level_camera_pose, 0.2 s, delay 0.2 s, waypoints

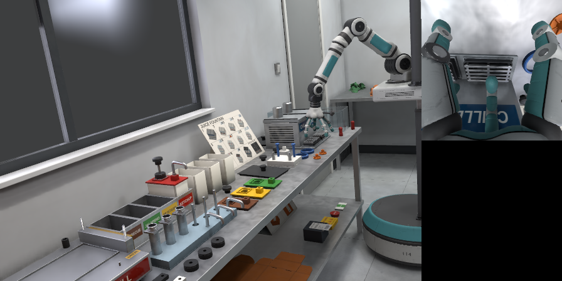R 540 528 2258, -8 100 5, -99 -8 -8, 121, tips 0 -105 139, 98 -32 140, 48 66 147, 11 -15 113, -77 -26 147. Base. Camera 616, -3 21 98, 99 14 0
R635632814492600505401492492121t500500500i500500500m500500500r500500500l500500500 B500500500

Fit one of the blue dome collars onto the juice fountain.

R633629793491600503404492472121t500499500l499500500
